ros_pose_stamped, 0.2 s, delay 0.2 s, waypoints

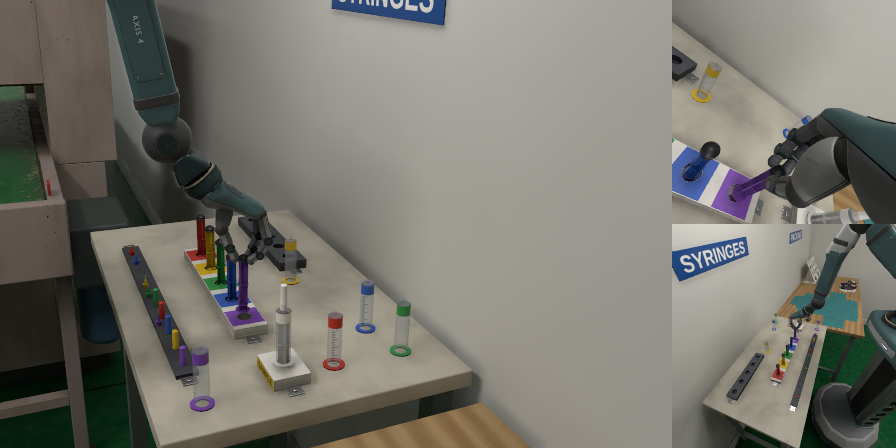R 479 -223 137, 0 0 -100, 87 -49 0, 9, tips 15 35 124, 25 57 125, 5 61 125. Base. Camera -145 -1120 597, 64 69 -34, 74 -67 3
pose: {position: {x: 0.4793, y: -0.2230, z: 0.1374}, orientation: {x: 0.864, y: 0.503, z: -0.001, w: 0.002}}
gripper: {position: 0.0090}
thumb: {thumb_x: 0.0151, thumb_y: 0.0349, thumb_z: 0.1236}
index: {index_x: 0.0247, index_y: 0.0570, index_z: 0.1250}
middle: {middle_x: 0.0051, middle_y: 0.0609, middle_z: 0.1249}
base: {forward: 0.0000, left: 0.0000, turn_left: 0.000}

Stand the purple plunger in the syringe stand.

pose: {position: {x: 0.4789, y: -0.2214, z: 0.1286}, orientation: {x: 0.862, y: 0.507, z: 0.003, w: 0.015}}
gripper: {position: 0.0000}
thumb: {thumb_x: 0.0168, thumb_y: 0.0578, thumb_z: 0.1146}
index: {index_x: 0.0212, index_y: 0.0460, index_z: 0.1206}
middle: {middle_x: 0.0057, middle_y: 0.0501, middle_z: 0.1198}
